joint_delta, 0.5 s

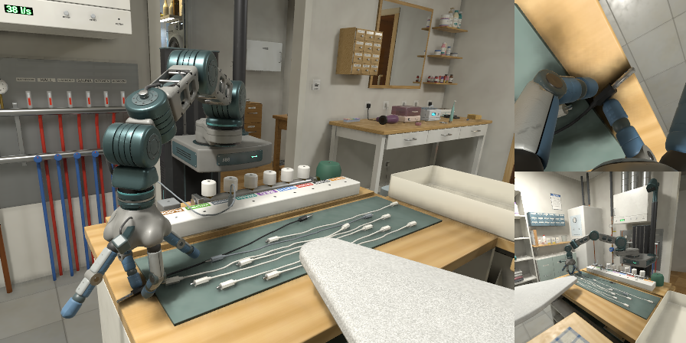R joints 16 28 66 55 0 59 119, 590 -409 798, 0 0 -100, -96 -29 0, 15, tips 0 -17 157, 124 0 138, 0 18 157, -124 0 138. Torso joints 587. Base. Camera 1155 -541 1180, -80 53 -28, 54 84 4

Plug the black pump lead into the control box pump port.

R500499502499500500500485t500505499i494500505m500493498r505500504 B500500500
